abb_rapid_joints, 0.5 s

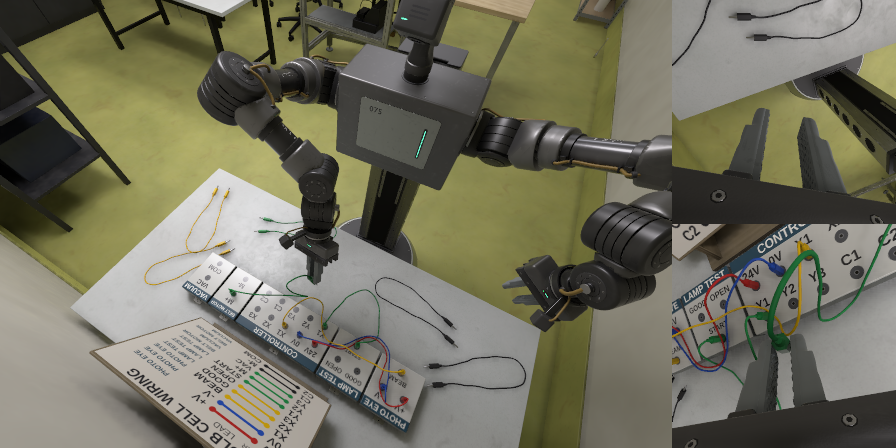R joints 119 5 -124 116 -49 -16 -146, 532 -34 203, 47 17 -87, -22 -93 -29, 13. L joints 146 53 -136 110 -80 45 105, 407 395 334, -19 -20 -96, -50 -82 27, 26. Torso joints 740. Base. Camera 787 137 946, -49 -22 -84, -45 89 3
T_ROB_R: MoveAbsJ [119.3,4.7,-123.7,116.3,-49.4,-15.9,-145.5], vmax, fine, tool0;
T_ROB_R: g_MoveTo 12.6;
T_ROB_L: MoveAbsJ [145.8,52.6,-136.4,110.1,-80.2,45.2,105.5], vmax, fine, tool0;
T_ROB_L: g_MoveTo 25.5;
Set_torso [740.3];
Set_base [0.0,0.0,0.0];

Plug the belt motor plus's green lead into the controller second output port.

T_ROB_R: MoveAbsJ [106.6,-10.0,-131.5,96.6,-55.5,-21.5,-160.9], vmax, fine, tool0;
T_ROB_R: g_MoveTo 0.2;
T_ROB_L: MoveAbsJ [145.9,52.6,-136.3,110.2,-80.2,45.3,105.7], vmax, fine, tool0;
